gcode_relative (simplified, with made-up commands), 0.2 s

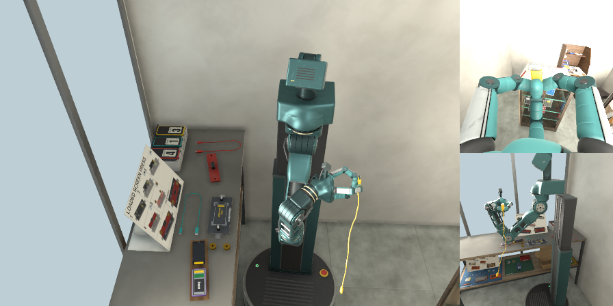R 319 191 582, -19 98 -1, 90 17 -41, 14, tips 0 -13 136, 14 8 136, 14 -8 124. Base. Camera 1302 -32 1646, -71 -14 -69, -15 99 -5

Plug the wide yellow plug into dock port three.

G91 G1 X0.0 Y0.0 Z0.0 A0.0 B0.0 C0.0 S0.0
M100 (base) -61.6 0.0 0.0
